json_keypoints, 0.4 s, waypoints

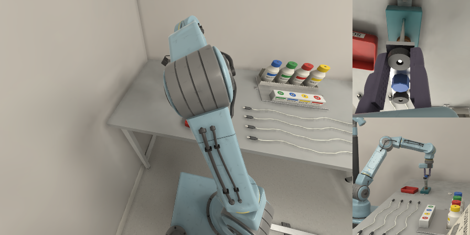R 512 260 123, 0 0 -100, 96 27 0, 24. Camera 13 200 490, 60 12 -79, 20 -98 0
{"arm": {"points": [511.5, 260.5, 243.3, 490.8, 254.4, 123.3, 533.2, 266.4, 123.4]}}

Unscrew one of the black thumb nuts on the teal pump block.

{"arm": {"points": [504.1, 268.8, 243.4, 497.9, 252.3, 123.4, 511.4, 285.6, 123.5]}}
